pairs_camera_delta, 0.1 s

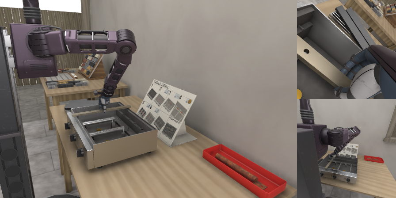R -258 60 1164, -3 95 31, -50 -28 82, 19, tips 13 22 104, 20 54 105, 5 54 105, -8 34 51, -18 33 46. Base. Camera 537, 3 -95 -31

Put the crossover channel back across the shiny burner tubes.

position x=+0 y=-3 z=-1 rotation rx=+0.0 ry=+0.1 rz=+0.0 grip=-15 thumb thumb_x=+2 thumb_y=+22 thumb_z=-7 index index_x=-1 index_y=-11 index_z=-3 middle middle_x=+0 middle_y=-11 middle_z=-4 ring ring_x=+0 ring_y=+0 ring_z=-1 little little_x=+0 little_y=+0 little_z=-1 | base forward=+0 left=+0 turn_left=+0.0
